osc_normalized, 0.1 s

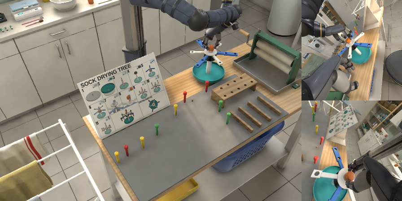R 406 -61 1062, 0 0 -100, -90 -44 0, 26, tips 15 26 125, 25 67 126, 7 67 126, -10 41 66, -21 39 60. L 404 159 1062, 0 0 -100, -20 98 0, 35, tips 15 -22 124, 23 -72 125, 6 -72 125, -10 -40 66, -21 -39 60. Base. Camera 685 -1386 1984, -32 63 -71, 91 41 -5

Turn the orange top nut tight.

[-0.002, 0.000, 0.001, -0.004, 0.006, -0.021, 0.80, 0.006, 0.042, -0.011, -0.003, -0.021, -0.006, -0.003, -0.024, -0.009, 0.000, 0.000, -0.006, 0.000, 0.000, -0.007, 0.000, 0.000, 0.000, 0.000, 0.000, 0.000, 0.27, 0.000, 0.000, 0.000, 0.000, 0.000, 0.000, 0.000, 0.000, 0.000, 0.000, 0.000, 0.000, 0.000, 0.000, 0.000, 0.000, 0.000, 0.000]
